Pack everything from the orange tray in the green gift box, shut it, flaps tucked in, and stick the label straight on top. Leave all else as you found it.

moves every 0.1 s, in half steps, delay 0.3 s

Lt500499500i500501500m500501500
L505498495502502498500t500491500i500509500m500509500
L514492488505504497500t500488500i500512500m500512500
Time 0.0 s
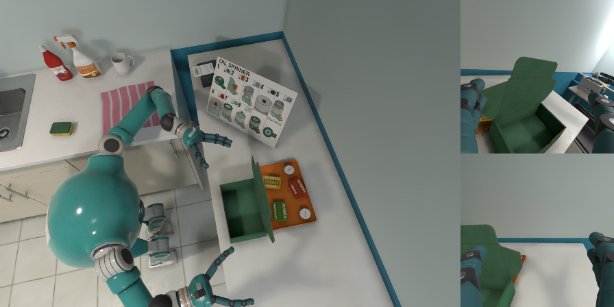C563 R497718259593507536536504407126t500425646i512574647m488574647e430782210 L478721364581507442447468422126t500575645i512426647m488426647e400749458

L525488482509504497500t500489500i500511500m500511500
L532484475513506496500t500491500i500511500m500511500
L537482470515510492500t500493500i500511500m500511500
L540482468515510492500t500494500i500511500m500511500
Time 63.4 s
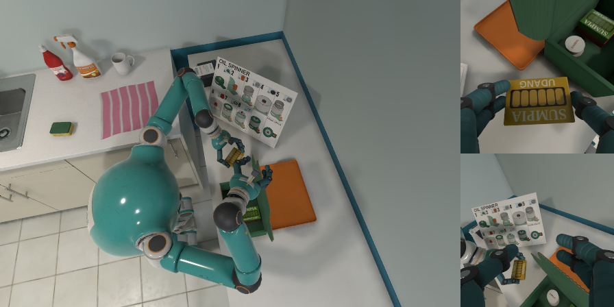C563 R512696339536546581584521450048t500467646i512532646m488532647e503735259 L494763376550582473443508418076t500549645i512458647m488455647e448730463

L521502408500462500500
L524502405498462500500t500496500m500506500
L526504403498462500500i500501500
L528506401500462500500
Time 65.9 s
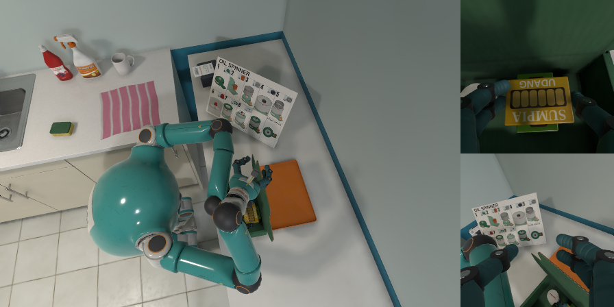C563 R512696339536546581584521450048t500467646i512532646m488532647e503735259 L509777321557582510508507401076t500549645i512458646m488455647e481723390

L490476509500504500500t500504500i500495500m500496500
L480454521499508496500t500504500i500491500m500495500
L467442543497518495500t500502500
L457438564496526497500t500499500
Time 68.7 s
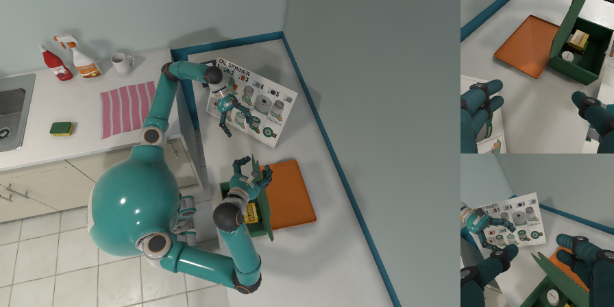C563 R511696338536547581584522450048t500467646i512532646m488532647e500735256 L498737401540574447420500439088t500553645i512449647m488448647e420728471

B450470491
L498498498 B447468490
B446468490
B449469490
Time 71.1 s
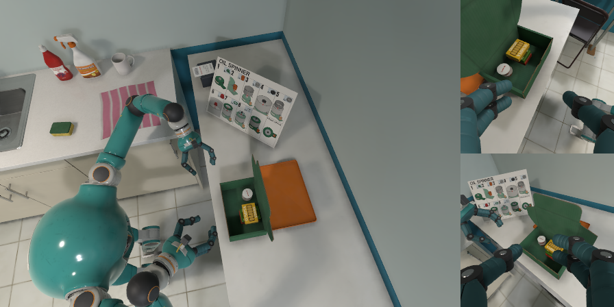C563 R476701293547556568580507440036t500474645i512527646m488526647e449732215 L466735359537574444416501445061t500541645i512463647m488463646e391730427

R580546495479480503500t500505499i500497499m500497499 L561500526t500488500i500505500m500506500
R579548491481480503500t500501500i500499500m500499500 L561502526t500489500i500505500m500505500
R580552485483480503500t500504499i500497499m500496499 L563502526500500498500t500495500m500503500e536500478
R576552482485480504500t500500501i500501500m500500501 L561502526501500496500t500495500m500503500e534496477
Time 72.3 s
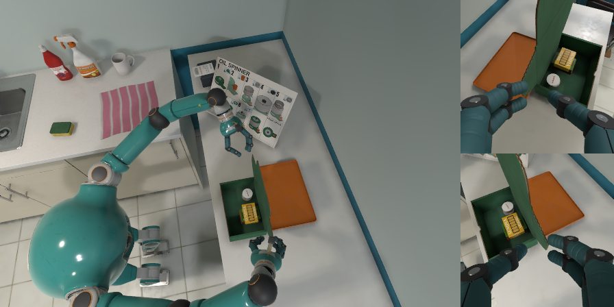C563 R523735287515576563598499478026t500478646i512521647m488521647e452730233 L504736374540573445417504445026t500522645i512480646m488479646e416731411

hold
hold
R501514508t500501500i500499500m500499500 L510512491500500502500t500498500i500502501m500502500
R501530520500502500500t500505499i500496499m500496499 L519524483499500506500t500496499i500502500m500503499
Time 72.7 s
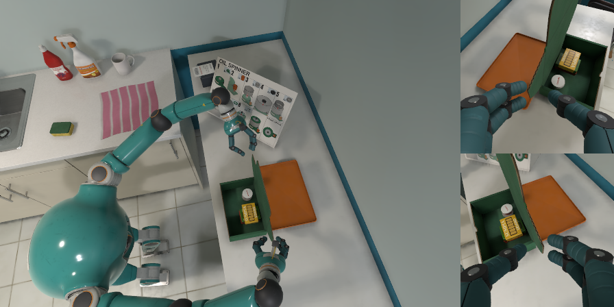C563 R524737287515574566598499479026t500478646i512521647m488521647e453732232 L506736375540573445417505445027t500522646i512479646m488478647e418731409

R504536527t500501500i500499500m500499500 L524532478t500498500i500502500m500502500
R504532527t500501500i500499500m500499500 L520532479500500502500
R504528525 L515530480
R505526521 L511524482
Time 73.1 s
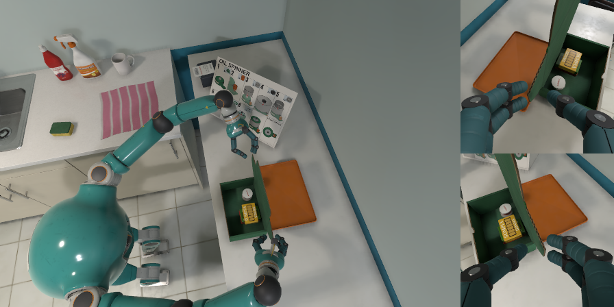C563 R524742290515574565598499478022t500481645i512519646m488519646e454737232 L509741372538574444416502445022t500520645i512480646m488481646e421732406

R504514513 L508514489
L503504496
hold
hold
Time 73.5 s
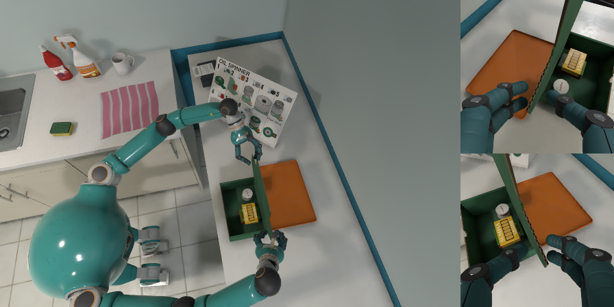C563 R525747295515574566598499478022t500480646i512519647m488520647e454740234 L512746368538574444416502445023t500520646i512481646m488481647e422735405

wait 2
Rt500505500i500495500m500495500 Lt500495500i500505500m500506500
hold
Rt500505500i500495500m500495500 Lt500495500m500506500
Rt500505500i500495500m500495500 Lt500495500i500505500m500506500
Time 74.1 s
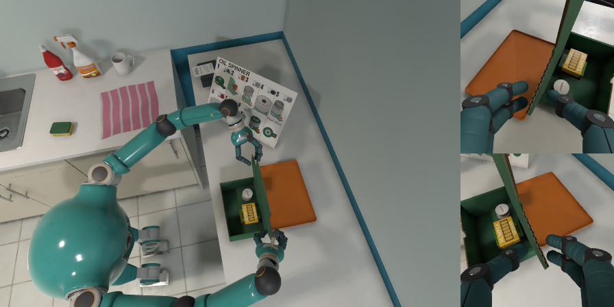C563 R525747295515574566598499478021t500481646i512519647m488519647e454740234 L512746368538574444416502445021t500519646i512481646m488481647e422735405

Rt500505500i500495500m500495500 Lt500495500i500505500m500506500
Rt500505500i500495500m500495500 Lt500495500i500505500m500506499
Rt500505500i500494500m500494500 Lt500495500i500505500m500507499
Rt500501500i500494500m500499500 Lt500499500i500505500m500501499
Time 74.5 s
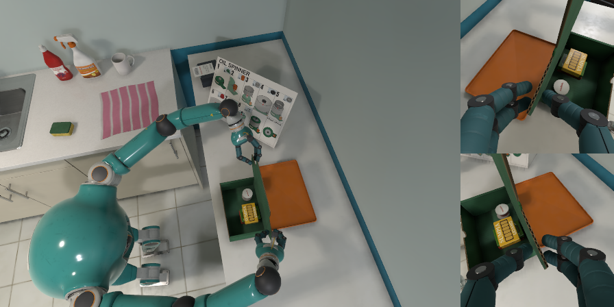C563 R525747295515574566598499478008t500487646i512512647m488513647e454740234 L512746368538574444416502445008t500513646i512487647m488488647e422735405

Rt500501499i500497499m500498499 Lt500500499i500505500
Rt500505497i500498498m500495497 Lt500498499i500501500m500503499
Rt500510495i500496497m500491496 Lt500493498i500502499m500507498
Rt500513495i500494497m500489496 Lt500488496i500505497m500510497
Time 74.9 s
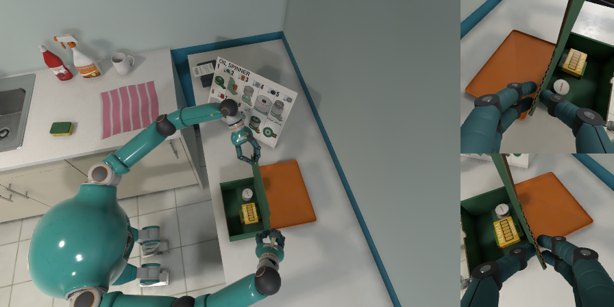C563 R525747295515574566598499478003t500489646i512506647m488512648e454740234 L512746368538574444416502445004t500511646i512493647m488489647e422735405

Lt500487494i500507496m500512495
Rt500510495 Lm500512495
R496500499498506502500t500510495i500494497 L496500499500494502500m500513495
R490500498496514501500 L492500497502486502500
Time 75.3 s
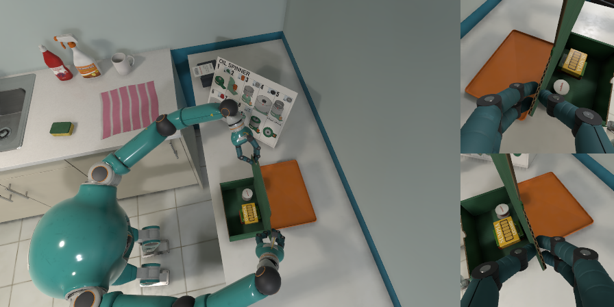C563 R525747295515574566598499479000t500492645i512506645m488510647e454740234 L512746368538574444416502445000t500509645i512495646m488490647e422735405

R484500499496524501500i500493497 L487500494504476503500t500489495
R482500501495532503500 L481500491505468505500
R479500505493536503500e499514471 L480500487505464505500
R476498508493536505500i500494498m500488495 L483500483503464505500
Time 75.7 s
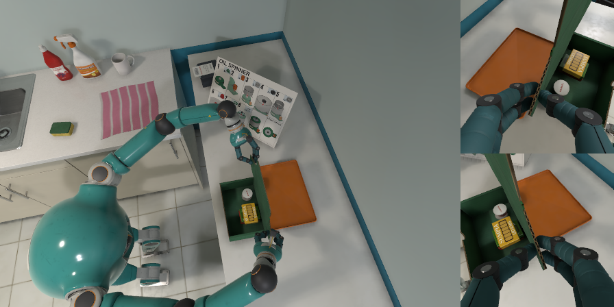C563 R523747295521576562595499469000t500492645i512505645m488511647e454743230 L511746367543575449422502437000t500508645i512495645m488490647e419735408

R476498512493536505500 L483500479503464507500
R477500518495536505500 L484500477503464507500
R476500522495536505500 L486500473503464507500e499476494
R475500526495534505500t500508497i500492497 L487500469503464507500
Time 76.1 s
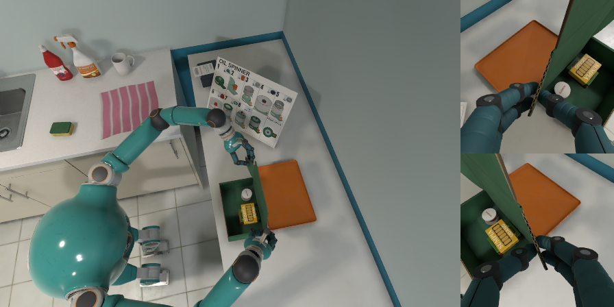C563 R519747295535579550583499444000t500493644i512506645m488511647e454745226 L507746365551578466443502418000t500508645i512494645m488490648e415733412

R477502529495534503500 L487502467503464505500
R477504527496536501500i500490495m500490496 L489504466504464503500i500510497
R479506527498536500500 L489506466502466500500
R481508529500534498500i500488494m500493497 L491508468500466498500
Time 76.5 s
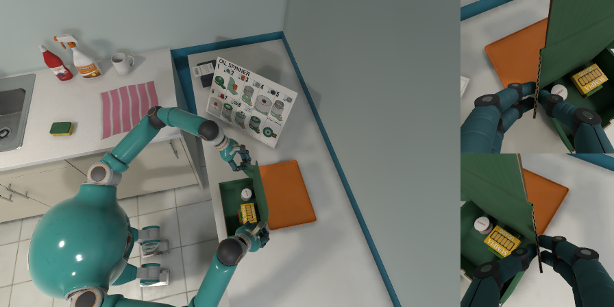C563 R514747299545582536565498424000t500493645i512508646m488508646e454744228 L504746360556581483467502405000t500507645i512492646m488492647e415728411

R479510527503532494500i500489495m500494497 L491510470499470494500t500491496i500511496m500508496
R478514523504524488500 L488514472500476490500
R477520515503514484500 L484518477503486484500
R475524506504504478500 L479524482505496481500
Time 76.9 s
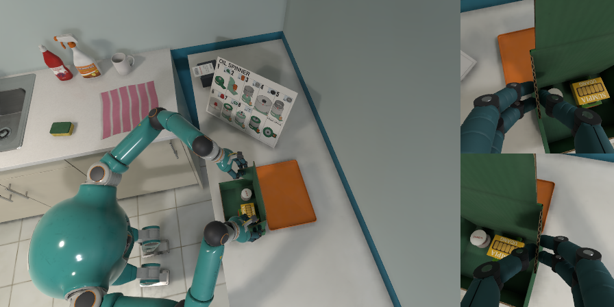C563 R510748303556580523541497409000t500493645i512510646m488507646e455744233 L501746355561579499494503400000t500508645i512490647m488494647e418726407

R471530501502498474500t500508496i500487496m500496498e496534461 L474528486506504477500
R471534501500494474500 L474532488508508475500
R476536500500492476500 L475534490510508477500m500505497
R480536499498490475500 L479536492510510477500
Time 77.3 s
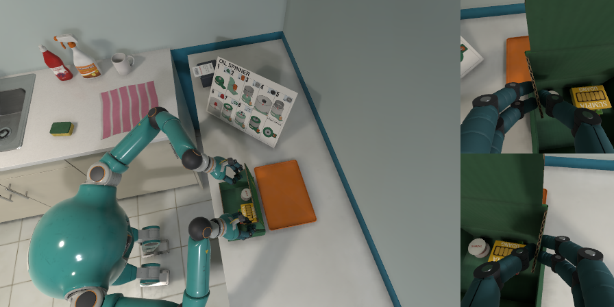C563 R505751304570568521534494406000t500493645i512511646m488506646e454750228 L496749353573568505501506400000t500508645i512489647m488495646e415728411

R483538495496488475500 L481538495511512480500
R485540493492486476500 L482538499515514480500
R487534492489486480500i500486495m500497499 L486532502517516485500
R491526492486486486500 L489526502516516490500
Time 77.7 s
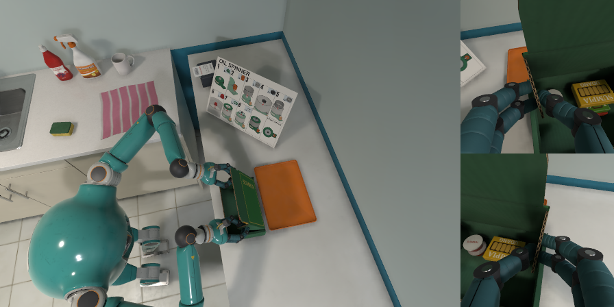C563 R499757302581552525537486408000t500493645i512512647m488506645e452758219 L491755352585553506498514401000t500508645i512488647m488495645e410732416

R497520495489490492500i500484494 L493518503513512496500i500514495m500504499
R500512498494494497500 L498510500508506499500i500515494
Ri500485494m500499500 L502506498i500516493
Li500515494
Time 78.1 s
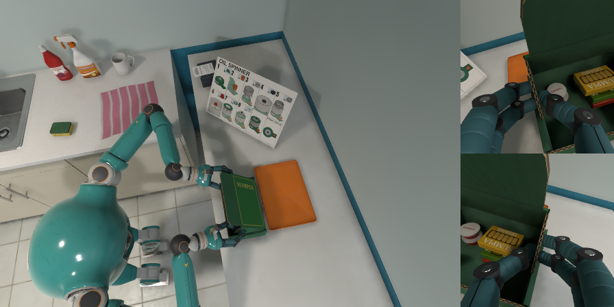C563 R497761301585544529542475413000t500492645i512511646m488506645e450761213 L488760353590544503491525404000t500508645i512489647m488495645e406735420

hold
L502500500500500500500
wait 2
Rm500501500 Li500516493m500502499
L500500500500500500500
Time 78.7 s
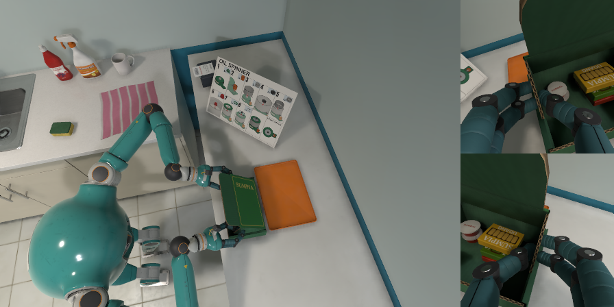C563 R497761300585543530543475413000t500491645i512511646m488505646e450762212 L488760353590543503491525404000t500508646i512489647m488495646e406735420

hold
Rt500509496m500494497
hold
Lt500492497i500512496m500501500
Ri500485493m500497498 L502502498502502502500t500498499i500503499
L504504499503502505500t500501500i500499500m500499500
Lt500502500i500498500m500498500
L504502499501500504500t500503500i500497500m500496500
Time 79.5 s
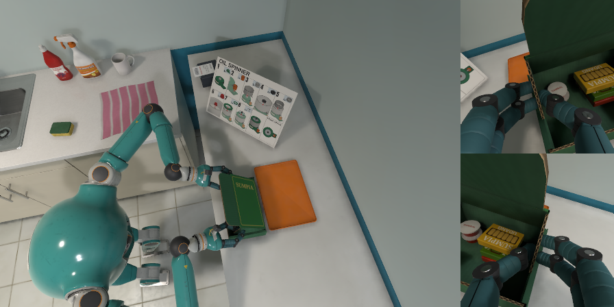C563 R497761300585543530543475413000t500491645i512510646m488504645e450762212 L488760353590543503491525404000t500509646i512489647m488495646e406735421

L502500498t500505500i500496500m500494500
L498496500t500513499i500487499m500485500
L482490501t500520500i500477499m500479501
L465484502498502500500t500525500i500475500m500477501
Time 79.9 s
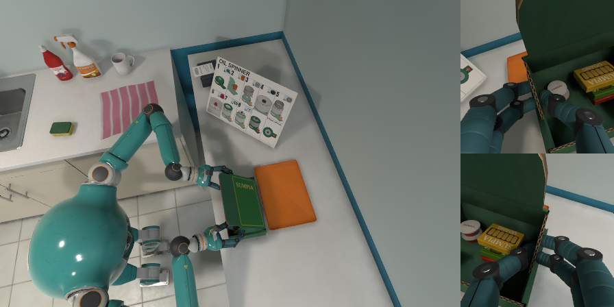C563 R497761300585543530543475413000t500491645i512510646m488504644e450762212 L488760353589546503490526404005t500511646i512486647m488492646e406735420

L462482510494506501500t500527500i500473500m500473501
Rm500498500 L468484521491510505500t500523500i500480500m500475500
L480490535486514512500i500489499
L489494543479516515500i500496500m500490499
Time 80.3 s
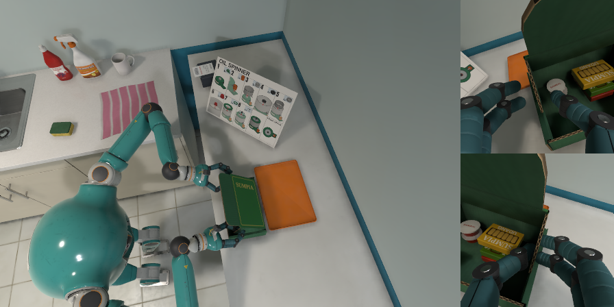C563 R497761300585543530543475413000t500491645i512510646m488504644e450762212 L483758353589546501489525404049t500533646i512464647m488471647e401733423

L492494547477518516500
L498490548479518517500
L520482552479516515500
L546480554481514517500
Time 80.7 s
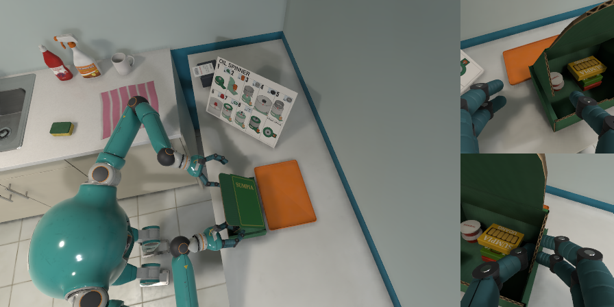C563 R497761300585543530543475413000t500491645i512510646m488504645e450762212 L479756361584552486477511403085t500552646i512449647m488450647e383730430

L569480546483516517500
L583484528483516517500
L590492505483516519500e592514471
L590500480483516519500e602512458
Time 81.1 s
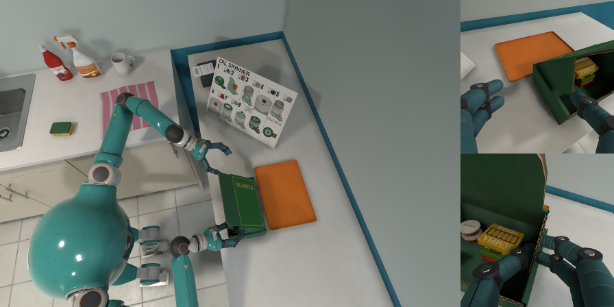C563 R497761300585543530543475413000t500491645i512510646m488504645e450762212 L485752372574559469466494406086t500552646i512449647m488449647e381730431

L580508456483516519500
L566516442482516521500
L554522432483516519500
L545528426483516519500
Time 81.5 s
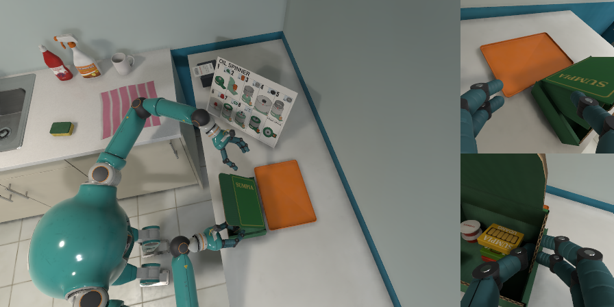C563 R497761300585543530543475413000t500491646i512510646m488504645e450762212 L504751370560563451456475414086t500552646i512449647m488449647e403733422

L535534423483516519500
L527536423483514517500
L515536432485512516500
L507534444490510513500
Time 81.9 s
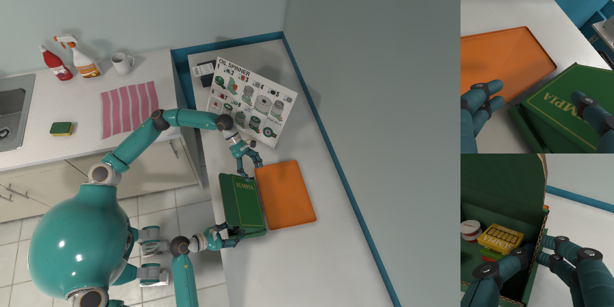C563 R497761300585543530543475413000t500491645i512510646m488504645e450762212 L514756354542564436451457425086t500552646i512449647m488449647e421738407

L499530459492506509500
L494524475493504507500
L496514489
hold
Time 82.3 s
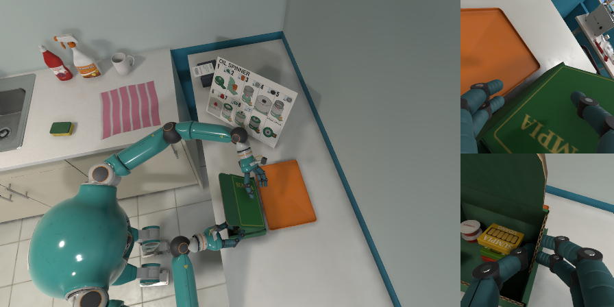C563 R497761300585543530543475413000t500491646i512510646m488504645e450762212 L517763340529561426450444434086t500552646i512449647m488449647e428743398

L500500500
hold
R500500500500500500500
hold
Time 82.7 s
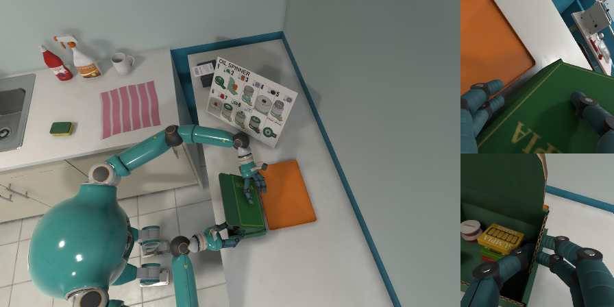C563 R497761300585543530543475413000t500491645i512510646m488504645e450762212 L516766337526560424450441436086t500552646i512449647m488449647e429745398

Ri500484493
hold
R500500500500500500500
hold
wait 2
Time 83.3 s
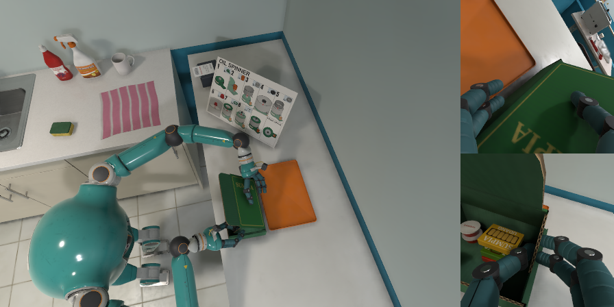C563 R496761300585543530543476413000t500491646i512510646m488504645e450762212 L516766337526560424450441436086t500552646i512449647m488449647e429745398

R502502500496500501500t500509496i500485494m500499500
R506504501493500503500t500504499i500493498
Rt500499500i500501500m500501500
Rt500498500i500502500m500502500
R502502500497500504500t500497500i500503500m500503500
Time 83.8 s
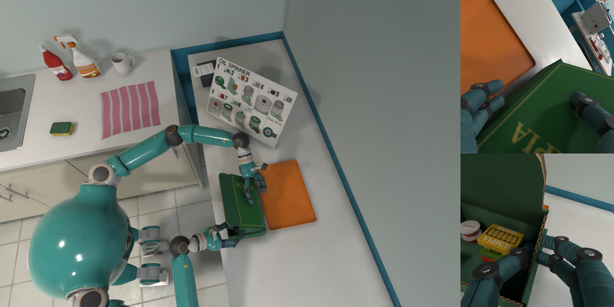C563 R497761300585544529543474413000t500490646i512510646m488504645e450762213 L516766337526560424450442436086t500552646i512449647m488449647e429745398

R498498500t500496500i500503500m500505500
R481488493500500500500t500490500i500510500m500512501
R464482484502498498500i500510500m500513501
R468482470507492505500i500506500m500511501 Lt500500499
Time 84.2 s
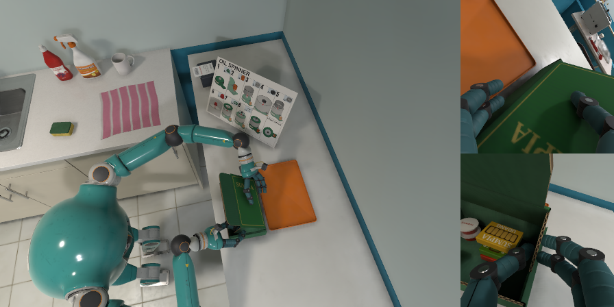C563 R497762300584546528543474414006t500487646i512513646m488507645e450761214 L516766337526560424450441436086t500552646i512449647m488449647e429745398

R482484461510488514500e478492440
R496486451513482520500m500503501e465490419
R504488450515480523500e459494418
R504482454511482520500
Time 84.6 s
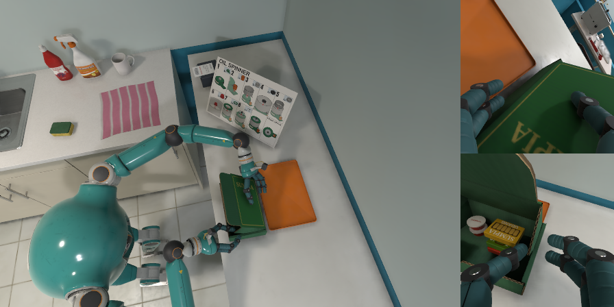C563 R491758295581548534548480415025t500478646i512521646m488519646e447760206 L516766337526560424450441436086t500552645i512449647m488449647e429745398

R495472469504486513500
R469452501492490497500
R446434534483492481500
R437430552478492474500 Lt500499501
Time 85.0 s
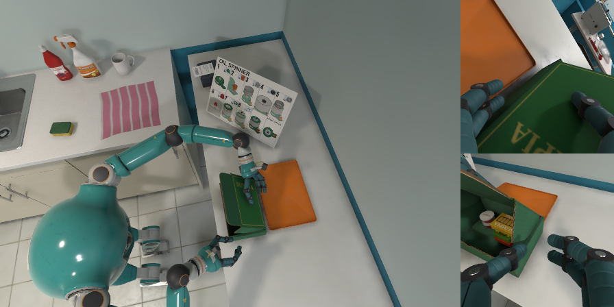C563 R491754285568556548561494421026t500478646i512521646m488521647e440757192 L516766337526560424450441436086t500552645i512449647m488449647e429745398

R440434559478494472500
R447442562478492472500
R455448564476490472500
R468456562476490474500e516440574 Le500502500
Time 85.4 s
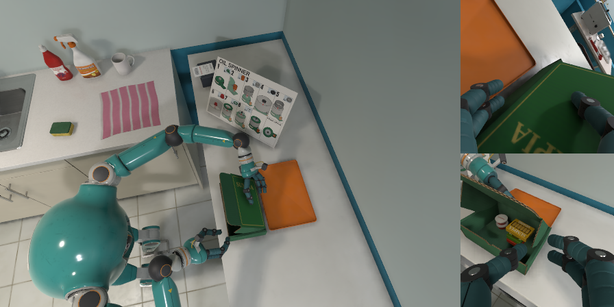C563 R478739295574550545563472427026t500478646i512521646m488521647e447746204 L516766337526560424450441436086t500552646i512449647m488449647e429745398

R476464561476490476500e510446564
R484472558474490475500
R493478558473488477500
R499484555473486479500
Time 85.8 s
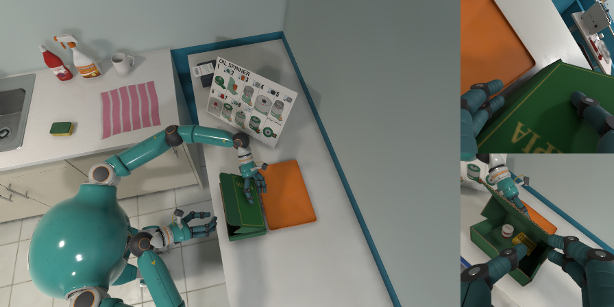C563 R470729309580542542559447440026t500478646i512521646m488521647e451733220 L516766337526560424450441436086t500552646i512449647m488449647e429745398

R506490550471486481500
R511496544470484483500
R516500541470482487500
R519502533469482489500e496484512 Lt500500499
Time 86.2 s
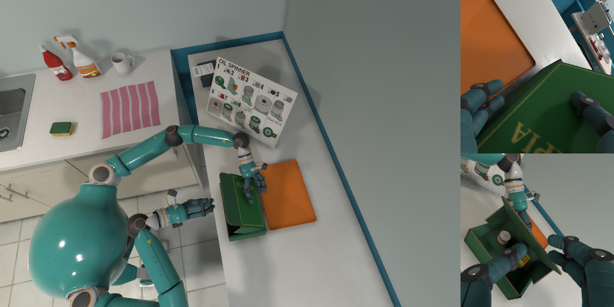C563 R470725321583538541554426459026t500478646i512521646m488521647e451726232 L516766337526560424450441436086t500552646i512449647m488449647e429745398

R520506528471480491500e495484505
R518508523470480495500
R517508517470480499500
R513506510476482500500
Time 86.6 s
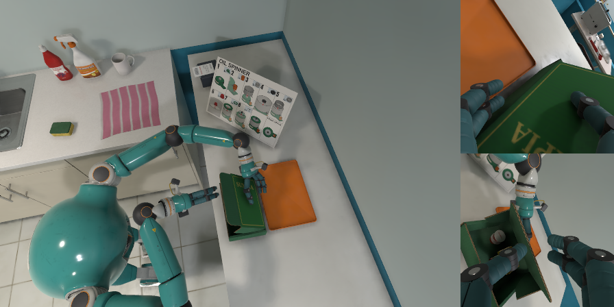C563 R474726329581540543550415485026t500478646i512521646m488521647e451723235 L516766337526560424450441436086t500552645i512449647m488449647e429745398

R507504505484486501500
R504502501490492500500
Lt500499501
hold
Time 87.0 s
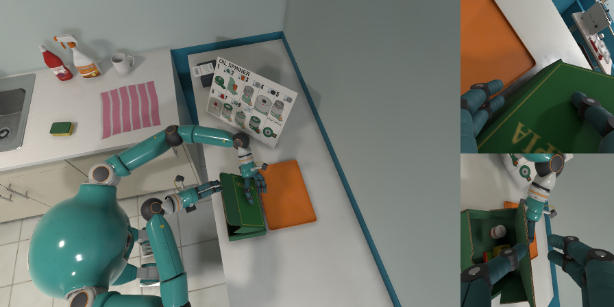C563 R477727331575548545551414508026t500478646i512521646m488521647e450722235 L516766337526560424450441436086t500552645i512449647m488449647e429745398

hold
R496508499503500492500t500506500i500496501m500495500
R496518499504500487500
R510528502502500490500t500506499i500496500m500494499
R526532504t500506500i500494500m500494500
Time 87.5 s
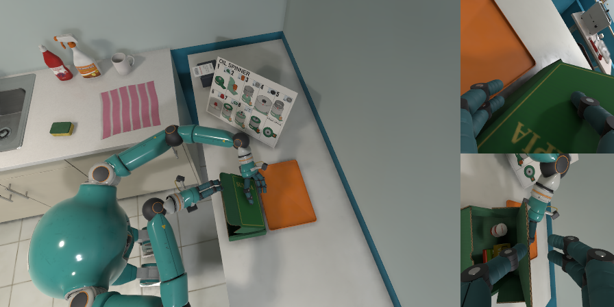C563 R477727331575548545550414509026t500478646i512521646m488521647e450722235 L516766337526560424450441436086t500552646i512449647m488449647e429745398

R529532507t500506500i500494500m500495500
R525528506500500498500t500505500m500495500
R514516502501500496500t500506500i500494500m500495500
R504506501501500494500t500506500i500494500m500495500
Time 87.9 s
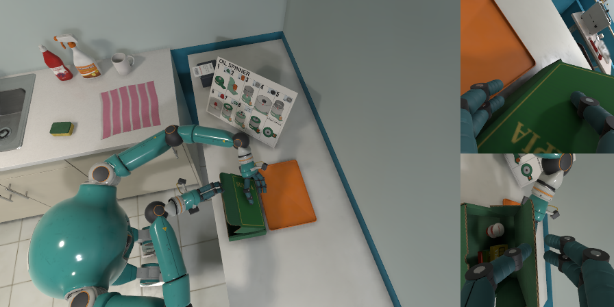C563 R480733332578543546545411508012t500486646i512516647m488514647e452727234 L516766337526560424450441436086t500552646i512449647m488449647e429745398

R500502500501500492500i500494500m500495500
R500502500502500488500t500502499i500498499m500497500
R498504500503500484500t500510495i500491496m500494497e501504496
R498506500503500482500t500518490i500484492m500487493
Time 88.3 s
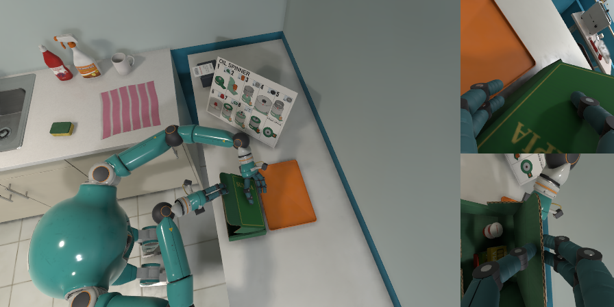C563 R482736332579540546541409508002t500491646i512511648m488509647e452729234 L516766337526560424450441436086t500552646i512449647m488449647e429745398

R498506500504500478500t500524486i500479490m500483491
R498506498506500477500t500522487
R498506498506500477500i500479490
R498506498504502476500e502510502 L498502498
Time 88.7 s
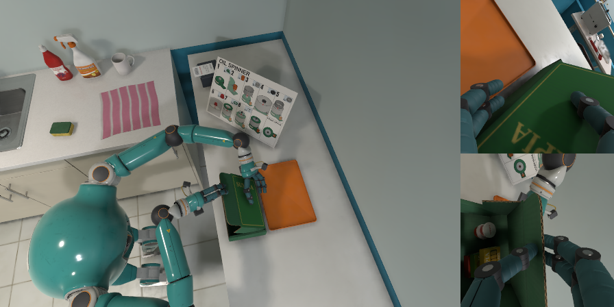C563 R482737332583529547530405506000t500493645i512510647m488507646e453731233 L516766337526560424450441436086t500552646i512449647m488449647e429745398

R500512500505502472500i500478489 L496502497t500500499
R500516500506500466500 L496502499
R502522500506500466500 L496502499
R506526499505502468500 L494502499
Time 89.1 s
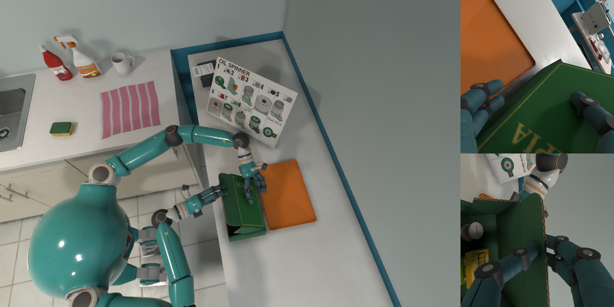C563 R481738332587512547512401502000t500494645i512511648m488507646e453735233 L516766337526560424450441436086t500552646i512449647m488449647e429745398

R510530500505502472500t500519490i500475488m500481491e504534503 L492502501
R512536500502502478500e504530501 L492504501t500503500
R512538498501502482500t500517492i500473487m500480490e502530502
R512540498500502486500 L494506499t500504501
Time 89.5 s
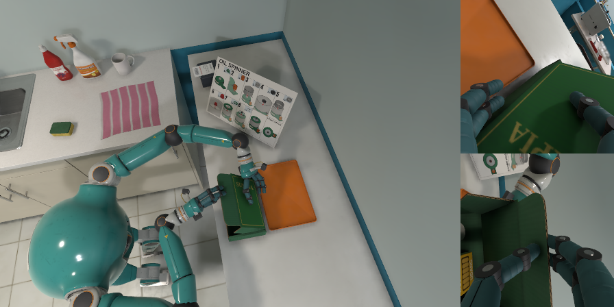C563 R480741332587489548489401497000t500496643i512513648m488509647e455743234 L515765337527560424451441436084t500550645i512449647m488449647e428745399

R512540498t500513493i500472485m500478488
R511544498498504502500 Lt500505501
R517542497497504506500t500516490i500477489m500479490 Lt500505500
R521538497497502508500 L498506498t500506500
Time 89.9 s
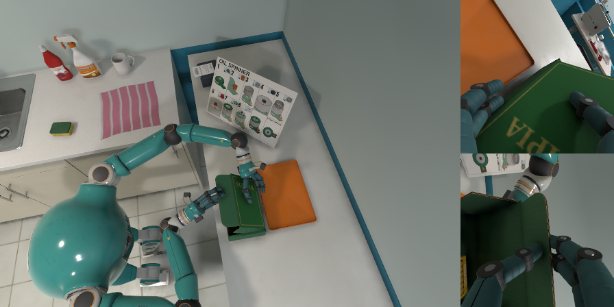C563 R479746332584476548475403495000t500499642i512514648m488511647e455748234 L514765337527559424451441436084t500550645i512449647m488448647e428745400

R521524497i500481492 Lt500506499
Re500496500 Lm500501500
hold
R514508498 Lt500506499m500501500
